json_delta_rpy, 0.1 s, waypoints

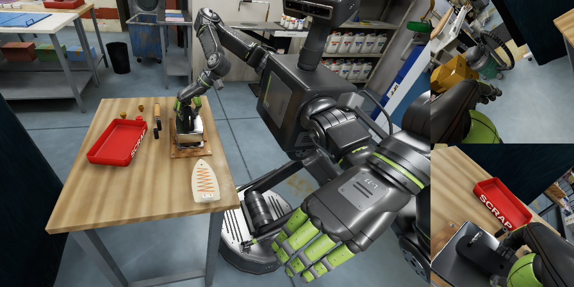R 397 -83 955, 3 0 -100, 100 -2 3, 28, tips 14 25 124, 23 68 125, 5 68 125, -10 43 56, -22 42 51. L 270 480 1099, 1 0 -100, -97 -26 -1, 96, tips 15 12 123, 21 -106 124, 4 -106 125, -13 -107 122, -28 -104 102. Base. Camera 462 596 1406, -20 -73 -65, -98 20 6

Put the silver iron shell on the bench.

{"right": {"position": {"x": -0.3, "y": 0.0, "z": 4.7}, "rotation": {"roll": -0.1, "pitch": 0.4, "yaw": -0.4}, "grip": 0.13, "thumb": {"thumb_x": 4.3, "thumb_y": 38.3, "thumb_z": -16.1}, "index": {"index_x": -2.1, "index_y": -21.6, "index_z": -7.2}, "middle": {"middle_x": 0.0, "middle_y": -19.4, "middle_z": -8.3}, "ring": {"ring_x": -0.1, "ring_y": 0.3, "ring_z": -0.2}, "little": {"little_x": 0.4, "little_y": 0.0, "little_z": 0.0}}, "left": {"position": {"x": -0.3, "y": -0.1, "z": 0.0}, "rotation": {"roll": 0.1, "pitch": -0.1, "yaw": 0.0}}, "base": {"forward": 0.2, "left": -0.3, "turn_left": 0.0}}
